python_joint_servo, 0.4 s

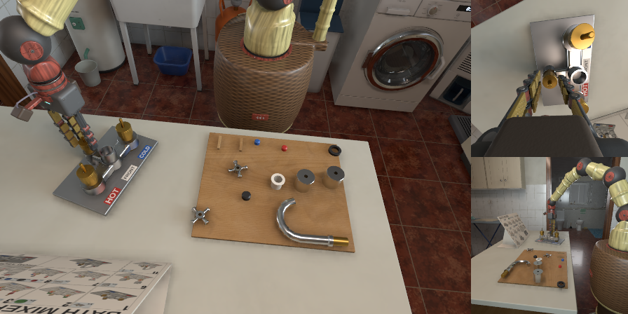R joints 46 28 27 73 0 52 155, 491 -477 102, -1 1 -100, 37 93 1, 39. Torso joints 205. Camera 952 -96 686, -60 1 -80, -5 100 5
arm.servo_j([0.806, 0.494, 0.466, 1.282, 0.004, 0.910, 2.711])
arm.gripper.move(0.039)
torso.move(0.205)

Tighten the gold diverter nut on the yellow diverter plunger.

arm.servo_j([0.806, 0.497, 0.465, 1.280, 0.006, 0.912, 1.870])
